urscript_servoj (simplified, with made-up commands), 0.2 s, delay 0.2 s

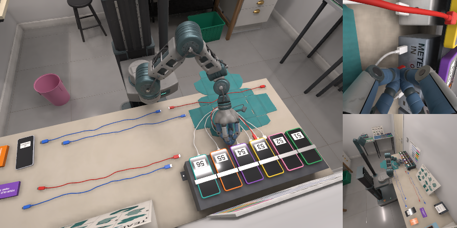R joints -3 -74 31 118 49 11 103, 555 313 863, 76 -1 -65, 45 -71 54, 0, tips 0 -9 158, 9 0 158, 0 9 159, -9 0 159. Torso joints 520. Base. Camera 779 -65 1668, -47 17 -86, 29 96 2
servoj([-0.0508, -1.2847, 0.5414, 2.0625, 0.8569, 0.1939, 1.8022])
rq_move(255)
set_thumb([0.000, -0.009, 0.158])
set_index([0.009, 0.000, 0.158])
set_middle([0.000, 0.009, 0.159])
set_ring([-0.009, 0.000, 0.159])
set_torso([0.520])
set_base([0.000, 0.000, 0.0000])

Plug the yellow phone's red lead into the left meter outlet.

servoj([-0.0449, -1.2635, 0.5565, 2.0417, 0.8530, 0.1748, 1.7846])
set_thumb([0.000, 0.022, 0.136])
set_index([-0.034, 0.000, 0.121])
set_middle([0.000, -0.036, 0.120])
set_ring([0.034, 0.000, 0.121])
set_base([0.000, 0.000, 0.0002])
